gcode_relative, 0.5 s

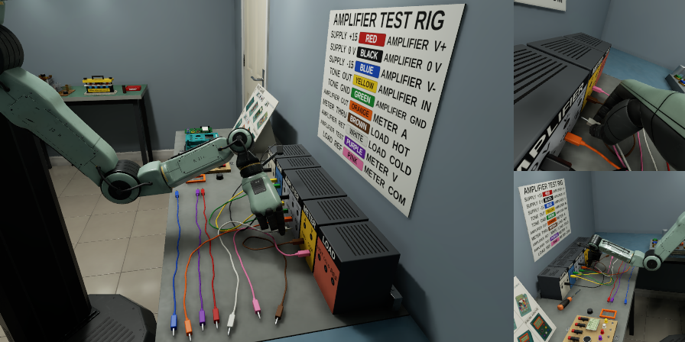R 651 323 51, 24 20 -95, 63 -77 0, 1, tips 21 40 148, 22 67 151, 8 54 76, -14 52 67. Base. Camera 944 -334 576, -44 78 -44, 87 49 1

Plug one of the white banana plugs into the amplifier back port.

G91 G1 X11.6 Y10.2 Z0.5 A-0.8 B0.4 C3.4 S0.0
M100 (thumb) -1.6 0.7 0.7
